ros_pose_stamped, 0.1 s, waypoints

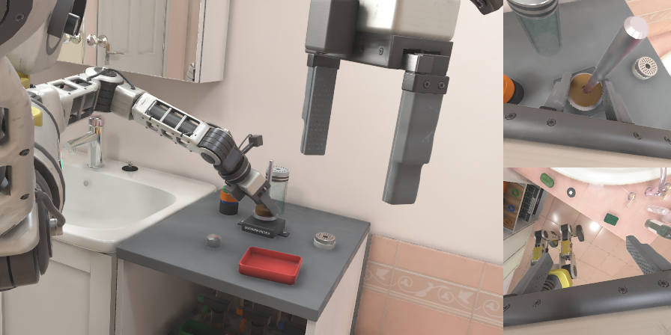R 310 -347 364, 0 0 -100, 0 -100 0, 110. L 565 331 60, 69 15 -70, 21 -98 1, 46. Base. Camera 96 -659 453, 38 89 -27, 93 -36 11
right_pose: {position: {x: 0.3100, y: -0.3475, z: 0.3636}, orientation: {x: 1.000, y: 0.000, z: 0.000, w: 0.000}}
right_gripper: {position: 0.1100}
left_pose: {position: {x: 0.5652, y: 0.3306, z: 0.0596}, orientation: {x: -0.918, y: -0.099, z: -0.383, w: 0.038}}
left_gripper: {position: 0.0458}
base: {forward: 0.0000, left: 0.0000, turn_left: 0.000}

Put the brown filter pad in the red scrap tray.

right_pose: {position: {x: 0.3102, y: -0.3469, z: 0.3638}, orientation: {x: 1.000, y: 0.000, z: 0.000, w: 0.000}}
left_pose: {position: {x: 0.5652, y: 0.3305, z: 0.0796}, orientation: {x: -0.918, y: -0.100, z: -0.383, w: 0.039}}
left_gripper: {position: 0.0392}
